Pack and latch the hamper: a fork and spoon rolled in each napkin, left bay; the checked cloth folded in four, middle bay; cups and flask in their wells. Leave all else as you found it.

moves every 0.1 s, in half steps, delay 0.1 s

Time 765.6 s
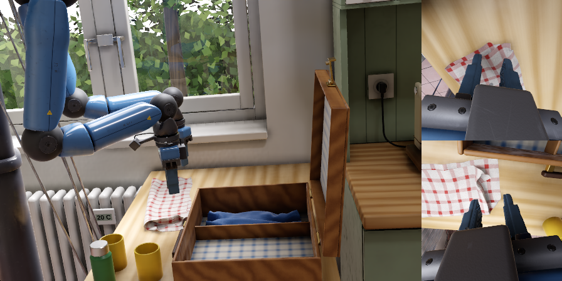C517 R461638597500600500519500402034e393584556 L458653693501600500580500440030e382585671

R507488483500494500500 L488500501500534500500
R508488481500494500500 L488500501500534500500
R512488481500492500500 L488500501500534500500
R515488483500492500500 L488500501500534500500
R516488481500492500500 L488500501500534500500
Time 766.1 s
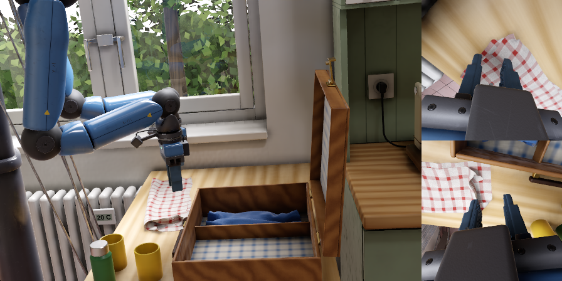C517 R464635592500600500526500404034e392584558 L455653693501600500557499418030e379586670

R518490480500494500500 L490500501500534500500
R520492480498494500500 L488502501500534500500
R520494478498492500500 L488502501500534500500
R520494478500492500500 L488502501500534500500
R524494478500492500500 L488504501502534500500
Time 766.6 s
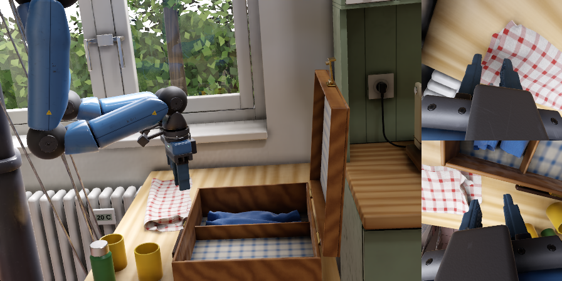C517 R469632587500600500533500406034e394585562 L452653694501600499527499404030e377586669

R524496480500494500500 L488504501502532500500
R519498484500496500500 L492504501500526500500
R511498489500496500500 L494502502500516500500
R505500494 L496502500500508500500
hold
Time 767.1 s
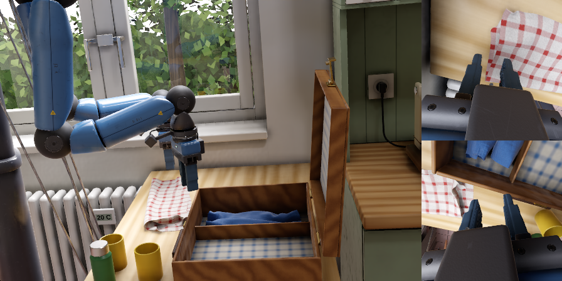C517 R474632583499600501538501407034e397585565 L450654694501600500504500400030e374586669

hold
L500498500
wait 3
R500500502 L498500502 B500500499
R500498506 L496500504500498500500 B500500497
R503498510500498500500 L493500507 B500500494
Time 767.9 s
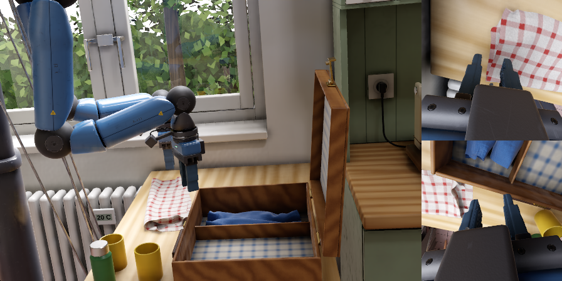C517 R474632583500600500538501407034e397585565 L450654694501600500503500400030e374587668

R503500512500496500500 L489500509500496500500 B500500492
R503500514500494500500 L487500511500496500500 B500500490
R503500518500494500500 L485500513500494500500 B500500487
R506500522500494500500 L483500515500494502500 B500500485
R506498524500494500500 L479498516500494502500 B500500484
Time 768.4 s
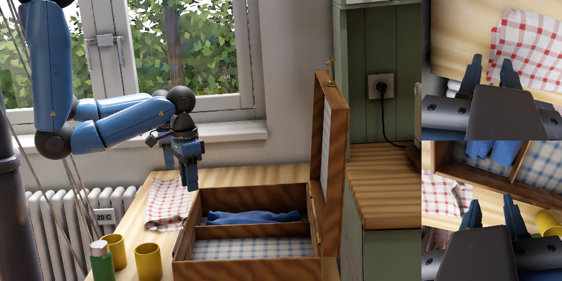C517 R474632583499600500538500407034e398586564 L450654694501600500504500400030e374587668

R506498526500494500500 L477498518500492500500 B500500483
R506500528500492500500 L476500520500492500500 B500500481
R506500530500492500500 L474500522500492500500 B500500479
R506500530500492500500 L474500522500492500500 B500500478
R507500532500490500500 L474500524500492500500 B500500478
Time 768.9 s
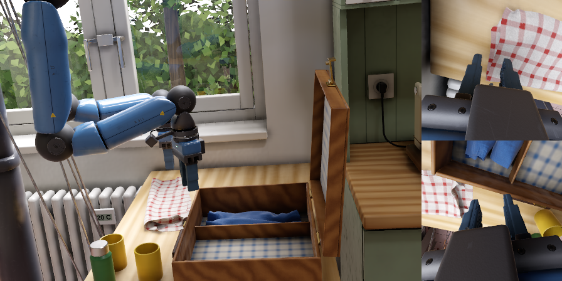C517 R474632583499600500538500407034e398586562 L449654694500600499504499400030e375587667

R507500534502490500500 L472500524502490500500 B500500477
R507498534502490500500 L470500525502490500500 B500500477
R507498534500492500500 L472500524500490500500 B500500477
R507500534500492500500 L472500524500492500500 B500500477
R509500531500490500500 L472500524500492500500 B500500477
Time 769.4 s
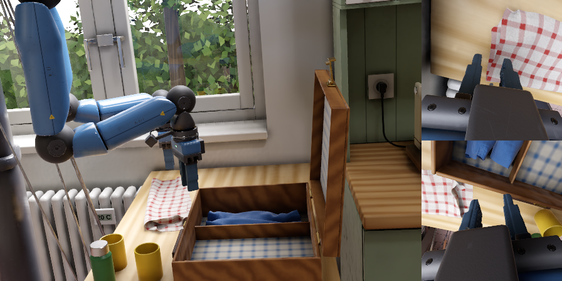C517 R474632583499600500538500407034e399587560 L450654694501600500504500400030e375587665

R507500532500490500500 L472498522500490500500 B500500478
R507498532500492500500 L474498522500490500500 B500500479
R506498530502492500500 L476500522500492502500 B500500479
R506500526502492500500 L478500520500494502500 B500500481
R506500524500494500500 L479500518502494500500 B500500482
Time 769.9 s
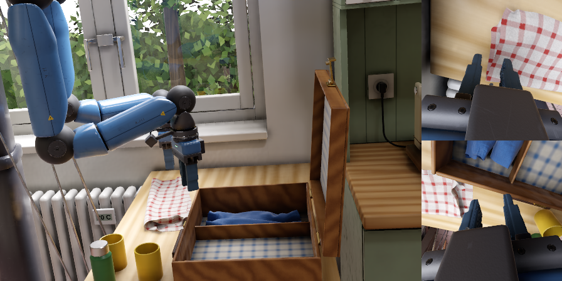C517 R474632583499600500538500407034e399587558 L450654694500600499504499400030e377587663

R506500524500494500500 L479500516502494500500 B500500484
R504500520500494500500 L483500515500494500500 B500500486
R503498516500496500500 L485500513500494500500 B500500488
R503498514500496500500 L489500511500496500500 B500500490
R503500512 L491500509500498500500 B500500492
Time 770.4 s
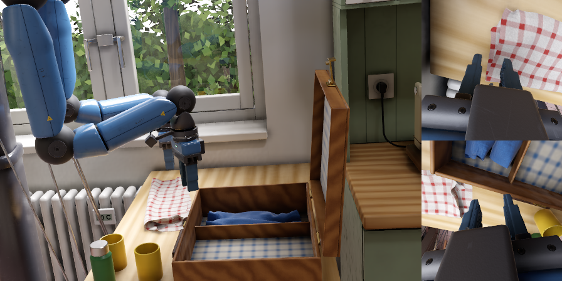C517 R474632582499600500537500407034e400587558 L450654694500600500504500400030e377587661

R501500508500498500500 L494498504500498500500 B500500495
R500500504 L496498502 B500500497
hold
hold
L500506498500500500512
L501512494
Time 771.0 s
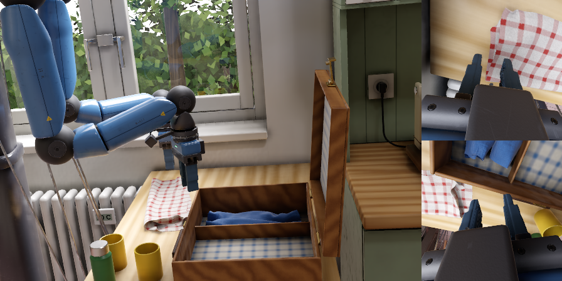C517 R474632582499600500537500407034e400587558 L450654694500600500503500400030e378586660

L501518492500502500500
L503522492
L503526492500502500500
L501526494
L500528496
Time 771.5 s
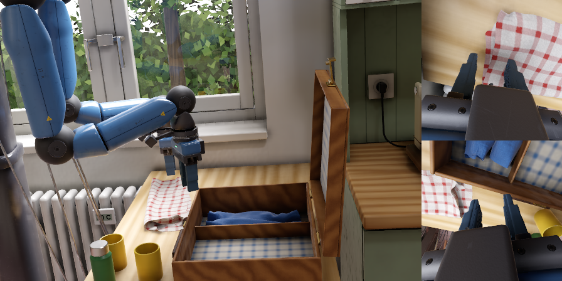C517 R474632582499600500537500407034e400587558 L450659692500600500502500400042e378587661

L500526496
L500520496
L500512498
L500506500
hold
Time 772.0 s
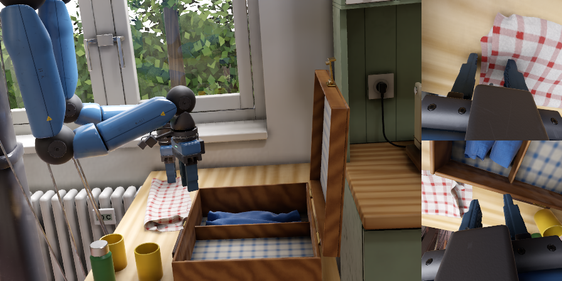C517 R474632582499600500537500407034e400587558 L450666691500600500502500400042e379587661

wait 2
L498502500
hold
L500502500
L500502500
L500502500
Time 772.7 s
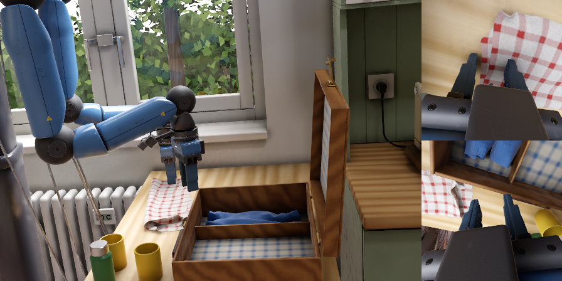C517 R474632582499600500537500407034e400587558 L450666691500600500502500400042e379587661

hold
L500504500
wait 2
L500504498500500500497
hold
L500504496
L500504496502500502497
L500504496
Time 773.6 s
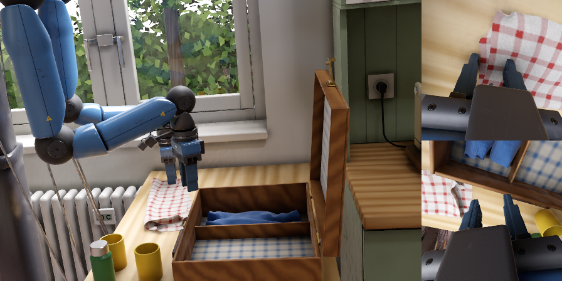C517 R474632582499600500537500407034e400587558 L450666691500600499502499400036e379587661

L500504496500500500497
hold
L500504496500500500497
L500504494
L498504496500502500497
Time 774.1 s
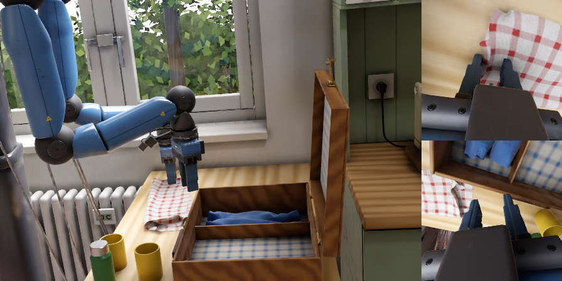C517 R474632582499600500537500407034e400587558 L451666690500600500502500400030e379587661

L498504496
L498504496502500500497
L498504496
L500504496500500502497
L500504494
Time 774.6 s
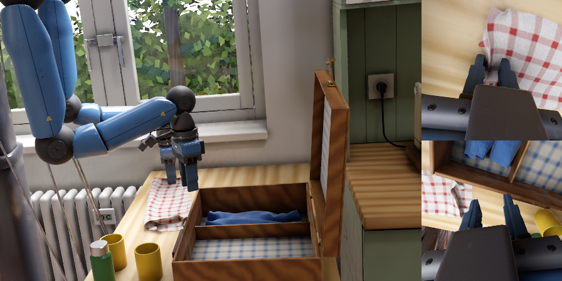C517 R474632582499600500537500407034e400587558 L450666689500600500502500400021e378587661

L500504496500500500497
L498506496
L498504496500500500497
L498504494
L500504496500500500497
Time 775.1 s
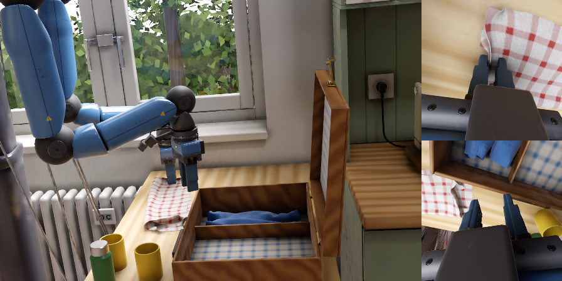C517 R474632582499600500537500407034e400587558 L450666688500600500502500400014e378587661

L500504496
L500504498500500500497
hold
hold
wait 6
R495502508500504498489 L500504500500500502495
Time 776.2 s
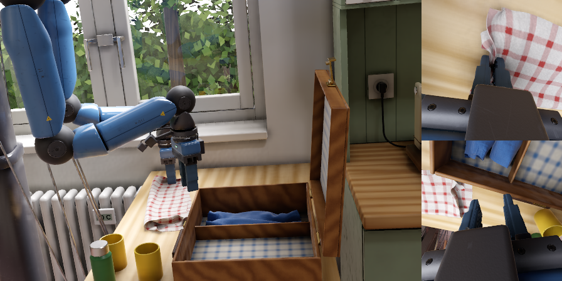C517 R474632582499600500537500407034e400587558 L450666687500600500502500400009e378586661

R486504519500510494500 L500504500500500500495
R478510530499516490500 L500504500500500500495
R473516538501518488500
R473524538501518488500
R473530534501518488500
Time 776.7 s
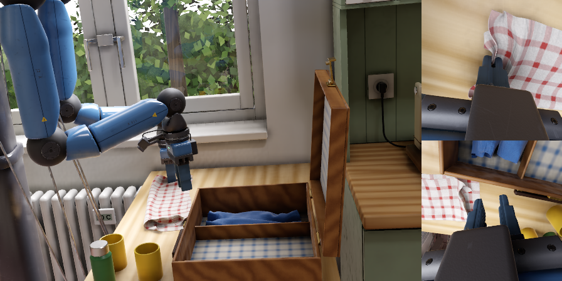C517 R470634588506600499527498404023e394587556 L451666687500600500502500400004e378587661

R476536530501518490500 L498502498
R478540528501516492500 L498502498500500500490
R482544524501512494500 L500502500
R484548519502510496500
R487550515502508496500
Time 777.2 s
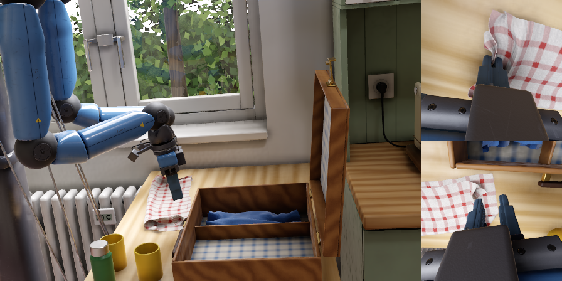C517 R463644597515599498512496401023e389586551 L450666687500600500502500400003e378586661

R489548511502506496500
R493538507
R496526502502502500500
R498512502
hold
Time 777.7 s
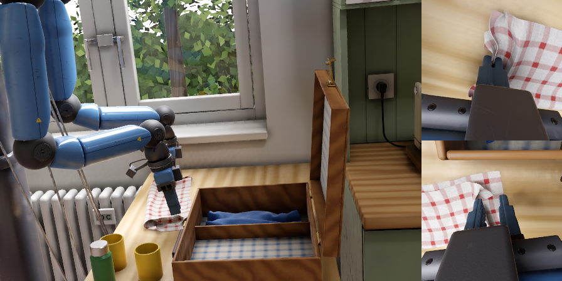C517 R461656599517598498507497400023e389586551 L450666687500600500502500400003e378586661

R500500500
hold
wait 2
R502504500498496498476
R504510502498494498500
R508514501498492498500
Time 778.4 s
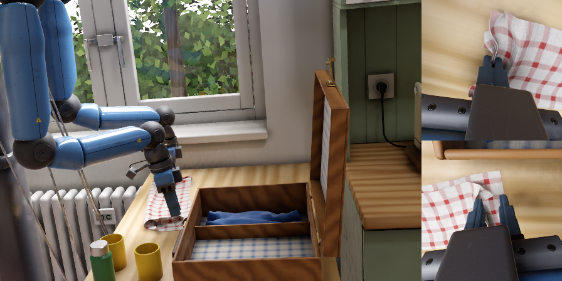C517 R461656599518598498508497400023e389586550 L450666687500600500502500400003e378586661

R510518501498490496500
R508520501498492496500
R504520502498494496500
R504522502498494496500
R502522502500496496500
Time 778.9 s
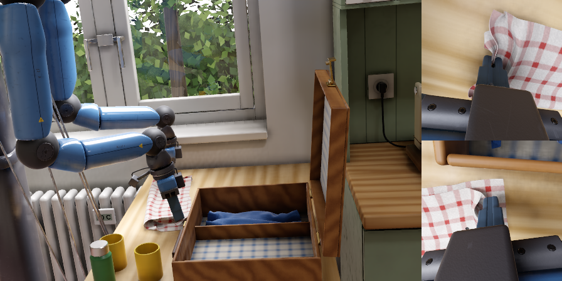C517 R463662599521598497515494401000e390587551 L450666687500600500502500400003e378586661

R502516500
R500510500
hold
hold
hold
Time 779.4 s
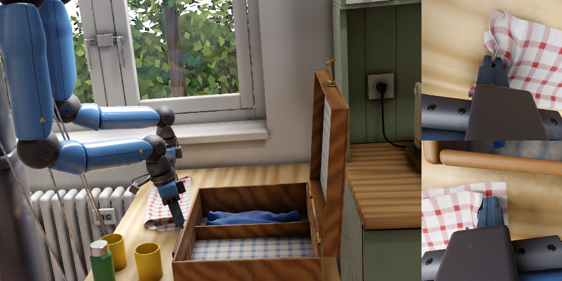C517 R463665600522597497516494402000e391587552 L450666687500600500502500400003e378586661

R500502500
R502504500
R502504500
R502506500
R502504498
R501504492
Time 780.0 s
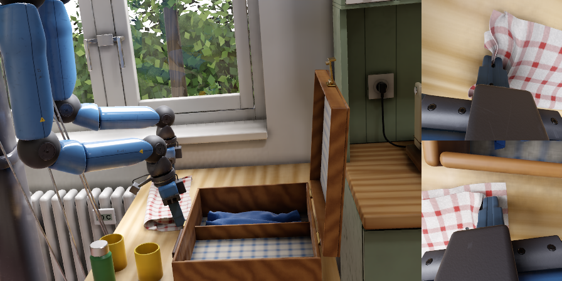C517 R463666600522597498516494402000e391587552 L450666687500600500502500400003e378586661

R501502490
R501502488
R501504486
R501502486
R501502488
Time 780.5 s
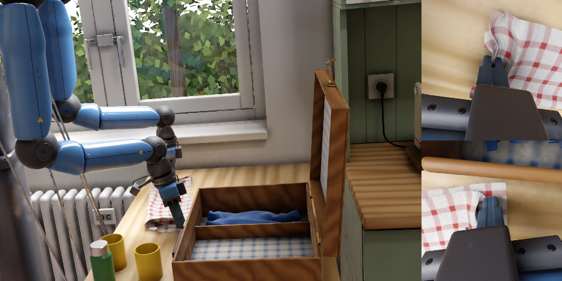C517 R464666597522597498516494402000e390587551 L450666687500600500502500400003e378586661

R501502488
R501502488
R501502488
R501504488
R501502488
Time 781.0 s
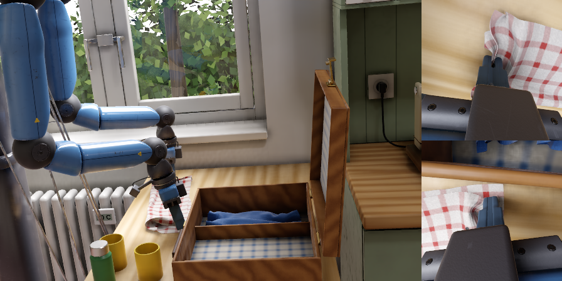C517 R464666594522597498516494402000e389586551 L450666687500600500502500400003e378586661

R499502490
R500504494
hold
hold
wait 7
R500486498
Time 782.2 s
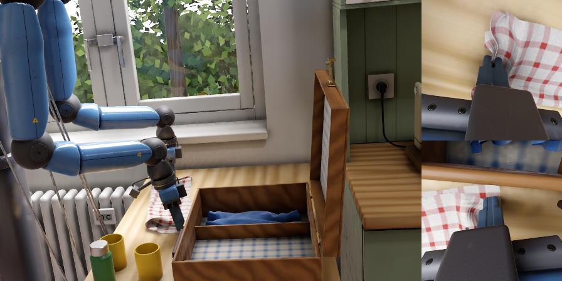C517 R464666593522597498516494402000e388586551 L450666687500600500502500400003e378586661

R500472494
R499454488498500502500
R496442480500502504500
R492438473501504508500
R489442465501504510500
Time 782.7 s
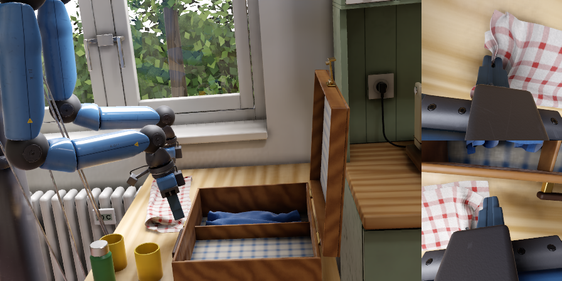C517 R463655589520598498516494401000e385586549 L450666687500600500502500400003e378586661

R493446460501504510500
R494448456501504512500
R496452452501504512500
R499458446501504512500
R499464442501504512500
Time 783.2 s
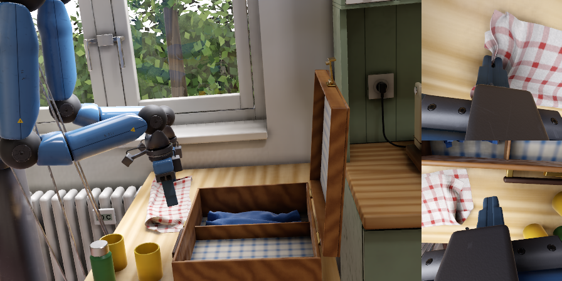C517 R461640577510600499512498401000e381585550 L450666687500600500502500400003e378586661

R499470440501504510500
R497480436499504508500
R494486432499504506500
R494490432499504506500
R495494434498504504500
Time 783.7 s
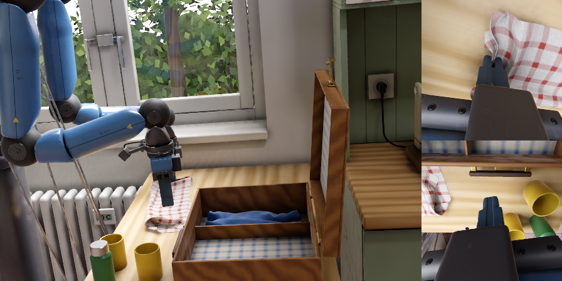C517 R460634560502600500509500400000e380585555 L450666687500600500502500400003e378586661

R496498448
R495500466500502500500
R499500484
hold
hold
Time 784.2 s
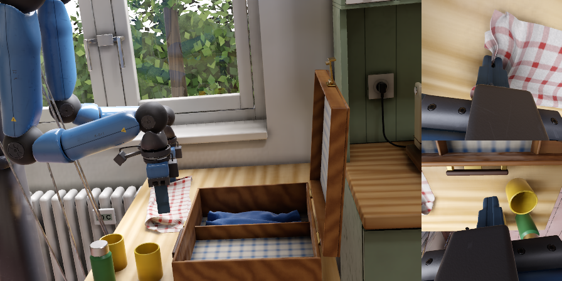C517 R459633550500600500507500400000e380585559 L450666687500600500502500400003e378586661

hold
hold
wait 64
L500494494
L499486488500502500500
L500476480
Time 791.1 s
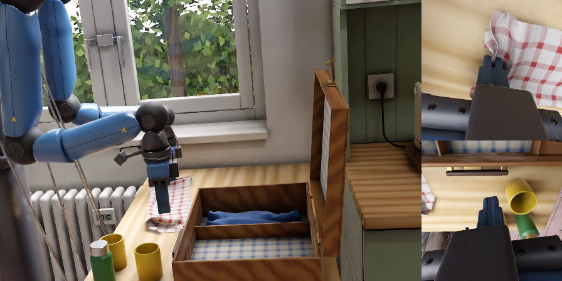C517 R459633550500600500507500400000e381585559 L450665686500600500502500400003e377586661

L500468472
L499468470
L501468470
L501468470
L501470470
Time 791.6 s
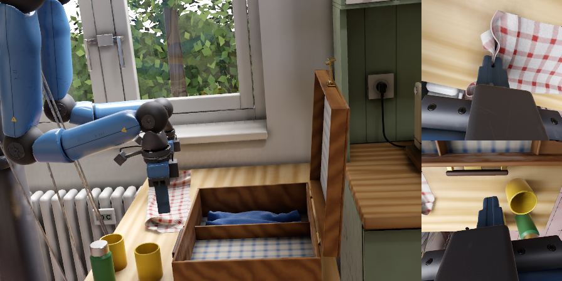C517 R459633550500600500507500400000e381585559 L451657679500600500501500400003e374586661

L499470470
L499470468500498502500
L501470468
L503468468
L501470468
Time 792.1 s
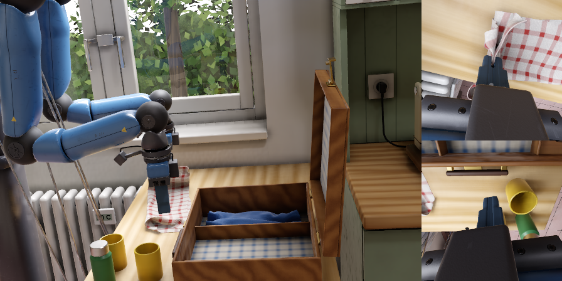C517 R459633550500600500507500400000e381585559 L451649670499600500502500400003e371586663

L501470468
L501470470500498500500
L501470470
L501470470
L501468470
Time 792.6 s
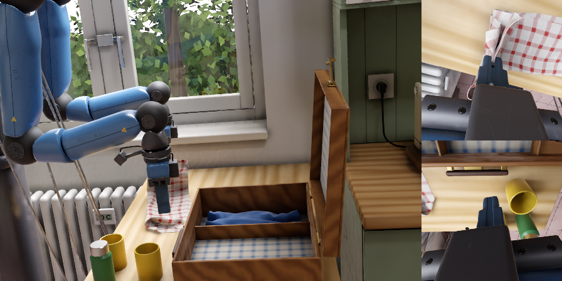C517 R459633550500600500507500400000e381585559 L451640661500600501503501400003e371586665

L499468470
L499468470498498500500
L501468470
L501470470
L501472466500500500500
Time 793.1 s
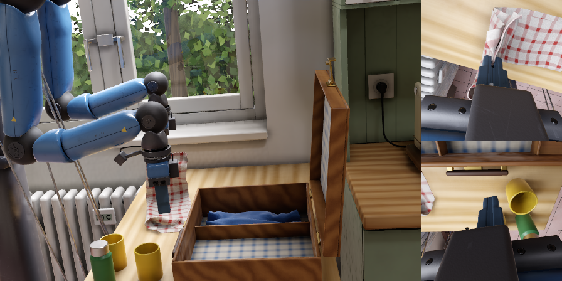C517 R459633550500600500507500400000e381585559 L451632653500600500504500400003e373586666

L501476464
L501484462500498500500
L500494458
L500504458
L501514460
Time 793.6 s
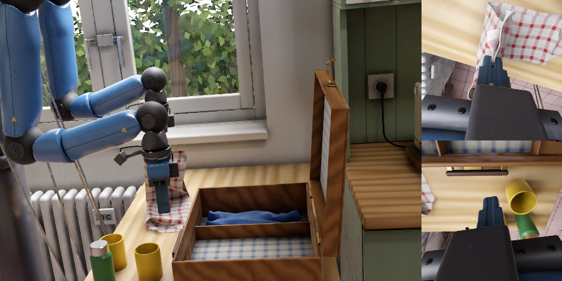C517 R459633550500600500507500400000e381585559 L451627642500600501505501400003e377586667

L501520462
L501524466500498500500
L501528466
L499528466
L501526468
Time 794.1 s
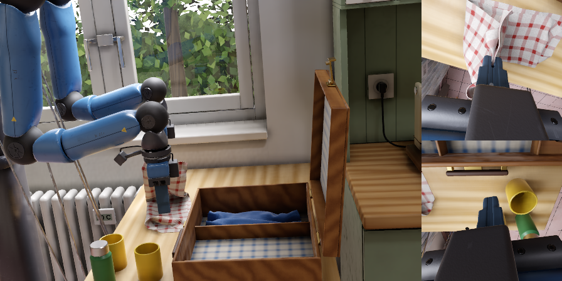C517 R459633550500600500507500400000e381585559 L451634632500600501506501400003e380587667

L501526468498498500500
L499528466
L499528466
L501526466500498500500
L501526466
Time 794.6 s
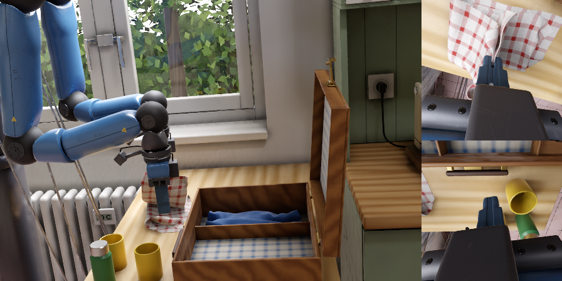C517 R459633550500600500507500400000e381585559 L452642623500600500507500400003e384587666

L501528468500498500500
L501528468
L501528468498498500500
L499528470498496500500
L500522476
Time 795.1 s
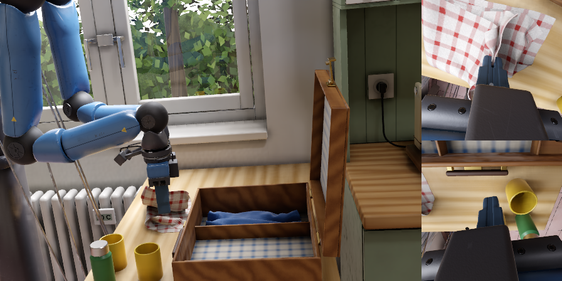C517 R459633550500600500507500400000e381585559 L452650614499600500509500400003e388587662

L501514486
L500506494
hold
hold
hold
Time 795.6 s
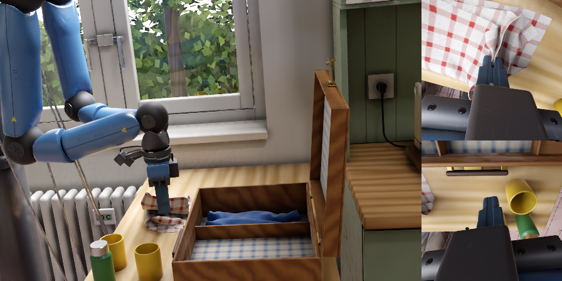C517 R459633550500600500507500400000e381585559 L452652611499600500510500400003e390587661

hold
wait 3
L502502496
L503504494500498500500
L505506490
L505510486500498498500
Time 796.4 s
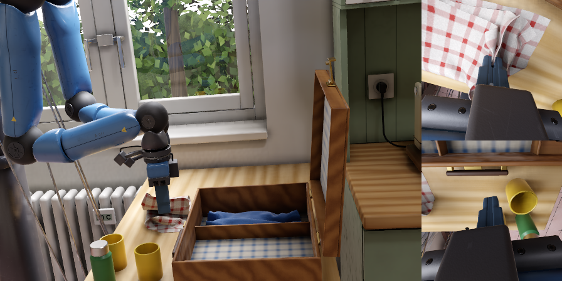C517 R459633550500600500507500400000e381585559 L452653610499600500510500401003e390587661

L505512486
L505510486500498500500
L505510486
L505510486500498500500
L503510486
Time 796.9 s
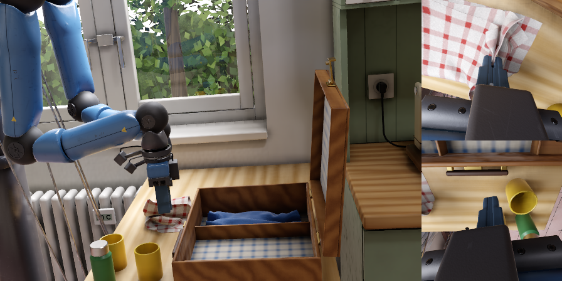C517 R459633550500600500507500400000e381585559 L454656606500600500512500401003e393586658

L503508486
L503508484
L503510484
L503510486
L503510486
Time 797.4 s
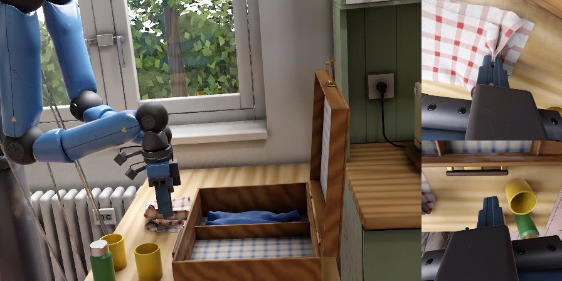C517 R459633550500600500507500400000e381585559 L454659602500600500512500401003e396586655

L503510484
L503510486
L503506488
L501504492
hold
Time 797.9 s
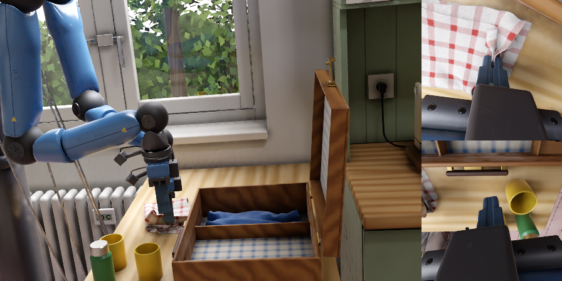C517 R459633550500600500507500400000e381585559 L455661598500600500512500401003e399585652

hold
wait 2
L500500498
L500500496
L499500492
L499500490
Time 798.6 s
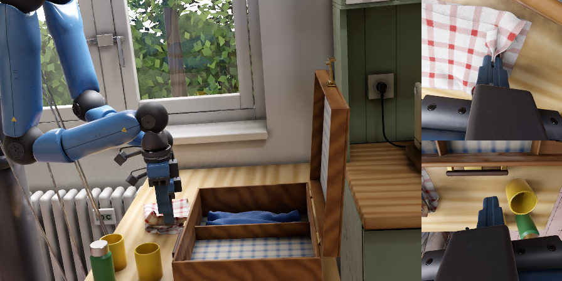C517 R459633550500600500507500400000e381585559 L455662598500600500512500401003e399585652

L499502490
L499502492
L500500494
L500500494
hold
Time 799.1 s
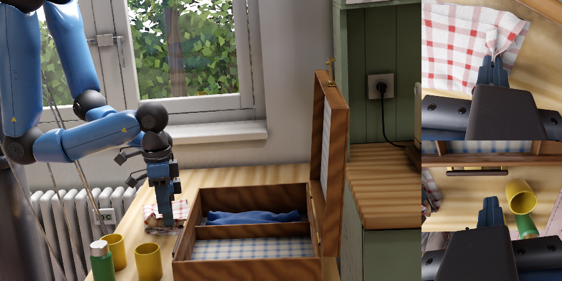C517 R459633550500600500507500400000e381585559 L455662595500600500512500401003e400585650

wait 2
L500498500500500500540
L500500500500500500540
L500500500500500500540
L500500500500498500534
hold
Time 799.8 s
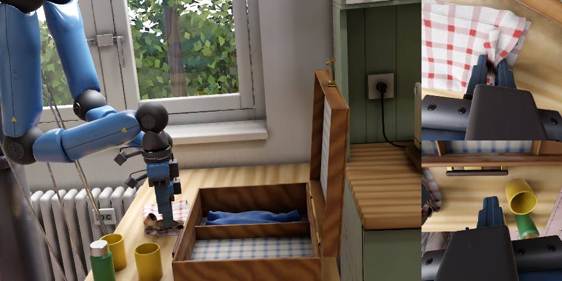C517 R459633550500600500507500400000e381585559 L455662595500600500512500401024e400585650

hold
hold
hold
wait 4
R498498502500500502540 L500484502
R498498504500500502540 L498466502500502500500
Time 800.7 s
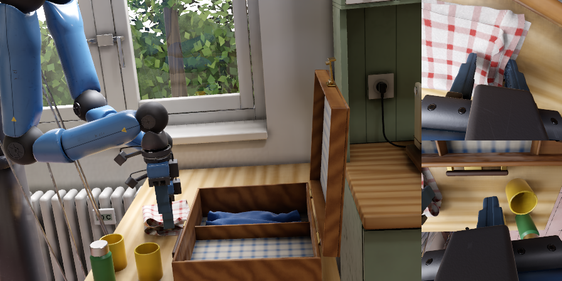C517 R459633550500600500507500400000e381585559 L455662595500600500513500401044e400585650

R499498508500500500540 L497448506
R497498514500500500540 L495438514
R498500522500500500540 L497442532500502500500
R498502528500498500540 L496450547
R497504532500498500540 L493460559
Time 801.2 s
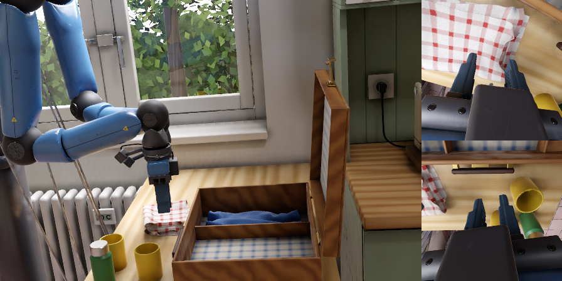C517 R459633554500600500507500400030e380585558 L454647600500600500511500401044e397586654

R497504534500498500530 L493466565502502500500
R497506538 L494472567
R498506542 L494478567
R496508548502498500500 L492482569500502500500
R496512552502496500500 L490482569500504500500
